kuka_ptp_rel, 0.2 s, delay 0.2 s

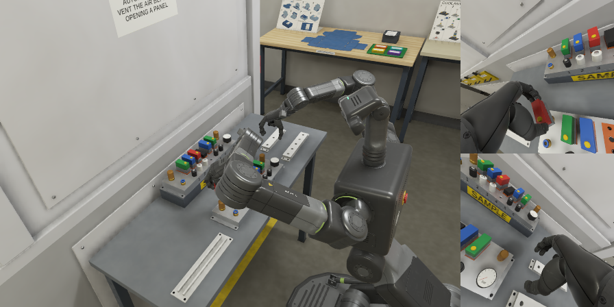R joints 128 59 -108 118 76 -71 62, 494 -233 141, 0 1 -100, 100 1 0, 64, tips 15 7 124, 24 86 125, 6 87 125, -10 40 66, -21 39 60. L joints 133 29 -116 109 81 -87 111, 510 147 139, 1 1 -100, -81 -59 -1, 49, tips 15 -15 124, 24 -79 125, 6 -79 125, -10 -42 56, -22 -41 51. Torso joints 213. Base. Camera -56 893 970, 46 -66 -60, -84 -53 -6

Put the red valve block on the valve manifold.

R: PTP_REL {A1 0.08, A2 0.02, A3 0.04, A4 -0.02, A5 0.08, A6 -0.05, A7 -0.06}
L: PTP_REL {A1 -1.66, A2 -2.81, A3 2.39, A4 -0.54, A5 -0.96, A6 4.80, A7 -6.77}
L: GRIP(34.4)
